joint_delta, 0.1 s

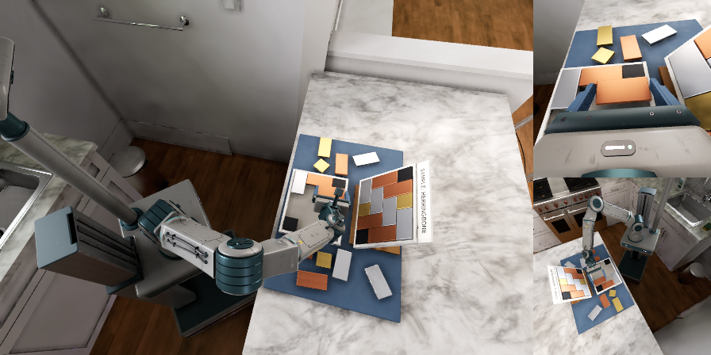R joints -115 -54 -131 103 -141 -31 -116, 626 -115 63, 55 64 -54, 76 -65 0, 98. Torso joints 559. Base. Camera 242 -425 988, 19 45 -87, 89 -46 -4

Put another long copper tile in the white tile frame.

R502497502503503508497489 B500500500
